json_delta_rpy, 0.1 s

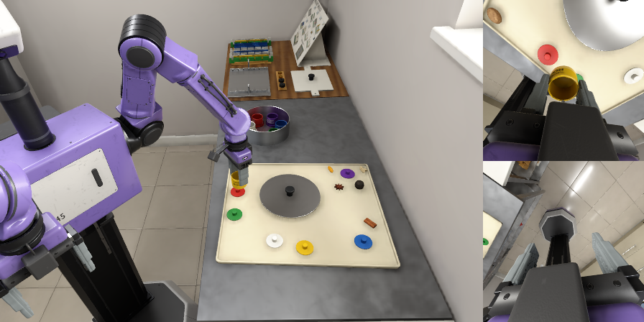R 402 -137 369, 0 0 -100, 0 -100 0, 94. L 264 427 121, 1 -1 -100, 96 -28 1, 48. Base. Camera 840 -132 857, -54 54 -64, 74 67 -6

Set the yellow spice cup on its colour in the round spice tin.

{"left": {"position": {"x": -12.9, "y": 21.0, "z": -0.1}, "rotation": {"roll": -0.4, "pitch": 0.3, "yaw": 1.9}, "grip": 0.40}}
